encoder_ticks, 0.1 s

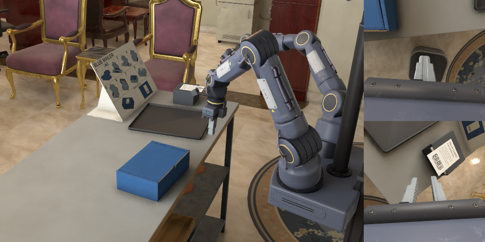R joints 28 51 21 48 -9 53 -104, 708 -378 155, 50 28 -82, 87 -18 46, 26. L joints -21 28 -3 107 -25 51 39, 440 118 137, 7 1 -100, 8 -100 0, 0. Torso joints 534. Base. Camera -367 1472 945, 52 -74 -44, -81 -58 2
2367,2630,2283,2599,1940,2655,861,26,1812,2366,2012,3260,1761,2624,2490,0,534,0,0,2048

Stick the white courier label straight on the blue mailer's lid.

2379,2624,2292,2627,1943,2616,846,26,1812,2366,2012,3261,1761,2624,2490,0,534,0,0,2048
